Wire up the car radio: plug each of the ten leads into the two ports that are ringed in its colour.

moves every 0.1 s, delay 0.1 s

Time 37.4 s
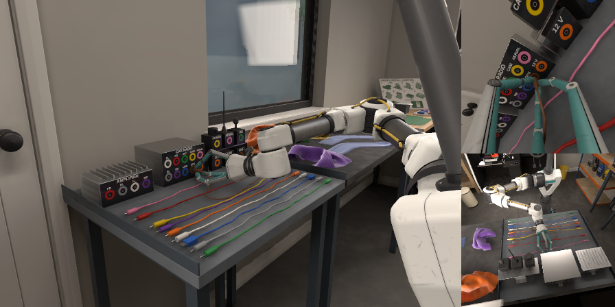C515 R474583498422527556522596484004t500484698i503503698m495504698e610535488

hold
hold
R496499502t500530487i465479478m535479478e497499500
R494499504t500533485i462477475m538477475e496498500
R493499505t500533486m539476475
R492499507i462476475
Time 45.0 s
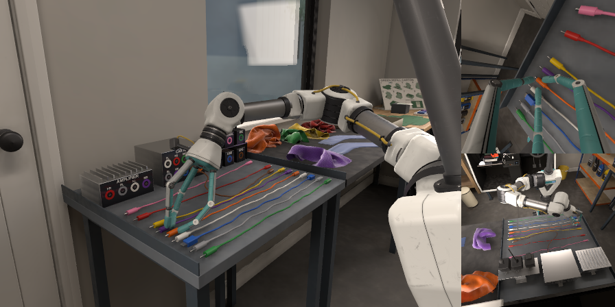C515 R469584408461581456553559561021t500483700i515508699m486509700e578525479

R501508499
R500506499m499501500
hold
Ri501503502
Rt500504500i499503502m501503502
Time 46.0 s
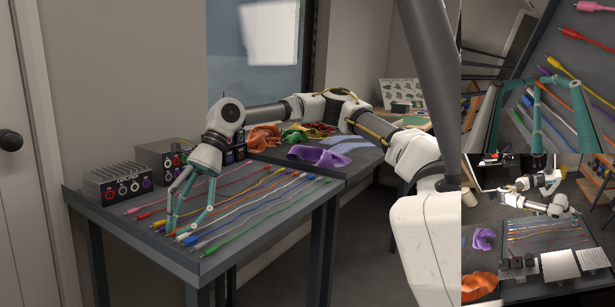C515 R469586408461581456553559561012t500486700i511503699m489503699e578527479

hold
Rt500505499
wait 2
R500499498
R500495498e501496499
R500490498e501493498
R501484498e501493498
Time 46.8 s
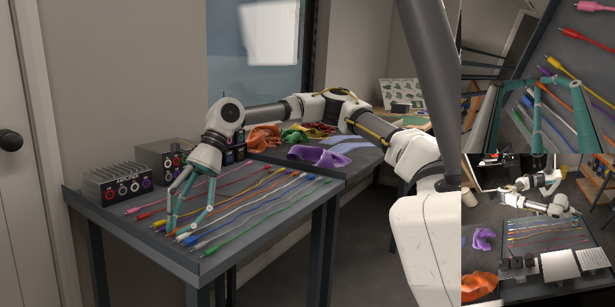C515 R469586408461581456553559561011t500488699i511505699m489505699e578526479

R499477496501500500500
R495472492502500499500i496499499m504499499
R486473482503500498500
R478479473503500498500
R476494471502501498500
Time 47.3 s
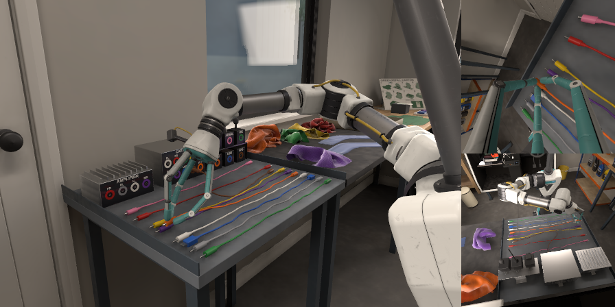C515 R467577406462582457554557562009t500491699i511506699m489505699e575520476

R480505476502501498500i497499499
R488512485t500501500i499499500
R495512493t500500501i501500501m500500501
R499508498t500503501i498499501m502499501
Rt500503501i497499501
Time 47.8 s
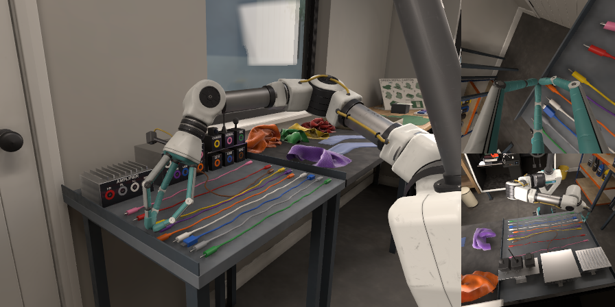C515 R460579398464584460556554563004t500492699i508504699m493504699e565518470

Rt500505500i496498500m504498500
Ri496497500m504498500
Rt500504498i496497498m504497498
Rt500505498i495497498m505497498
hold
Rt500502499i498498499m502498499
Rt500494499i504502499m496502499
Rt500488500i510505500m490505500
Rt500487500i510506500m490506500
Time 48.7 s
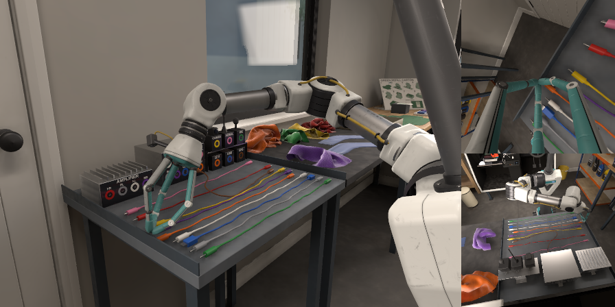C515 R460579398464584460556554563001t500494699i506504699m494504699e565519470

hold
Rt500497500
hold
hold
R500496498
R500492498
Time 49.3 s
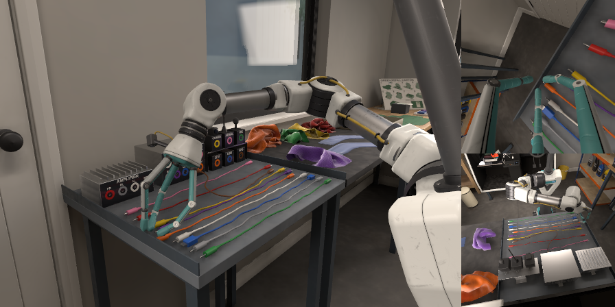C515 R460579398464584460556554563025t500481699i516510700m484509699e565519470

R500487498
R501483499
R501478499
R501472499
R500476498
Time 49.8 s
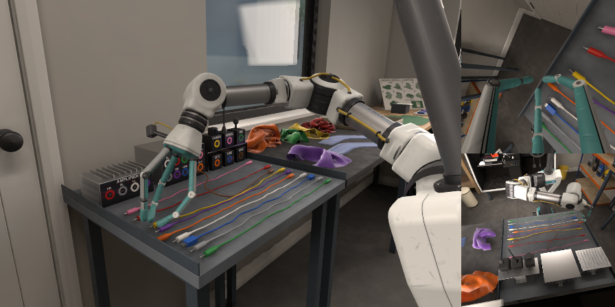C515 R460573398464584460556554563025t500481699i516510700m484509699e565517469

R500485498
hold
hold
R508499507499500501500t500501500i499499500m501499500
R516501515t500502499i497498499m503498499
